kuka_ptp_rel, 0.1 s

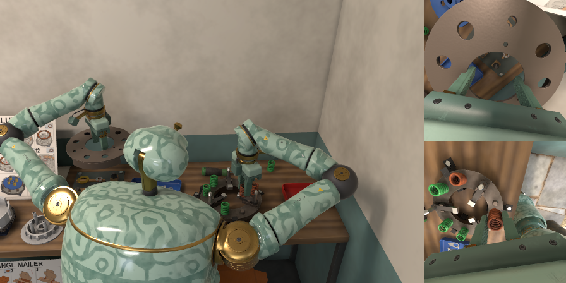R joints 134 50 -94 123 -105 115 85, 435 -191 150, 0 0 -100, -76 -65 -1, 27. L joints 146 64 -106 108 -116 131 -43, 472 338 192, 0 0 -100, 64 77 0, 77. Torso joints 170. Base. Camera -564 -351 991, 81 22 -55, 27 -96 2

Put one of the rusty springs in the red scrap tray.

R: GRIP(0.4)
L: GRIP(110.0)
